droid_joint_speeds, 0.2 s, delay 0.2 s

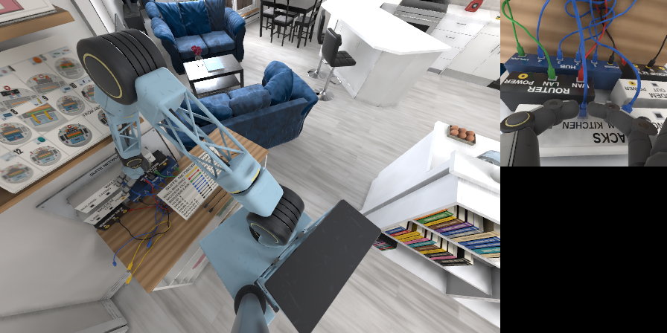R joints -16 46 11 106 -67 6 -20, 752 317 1089, 39 19 -90, -31 95 6, 9, tips 0 -18 158, 30 126 155, 0 14 161, -30 105 173. Torso joints 761. Base. Camera -7 158 1899, 41 -35 -84, -65 -76 0

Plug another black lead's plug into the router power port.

[-0.63, -0.18, -0.84, 0.33, 0.24, -0.50, 0.08, 0.89, 0.000, 0.006, 0.000, 0.000, 0.000, 0.000, 0.000, 0.000, 0.000, 0.000, 0.049, -0.041, 0.000, 0.000, 0.000, 0.00]
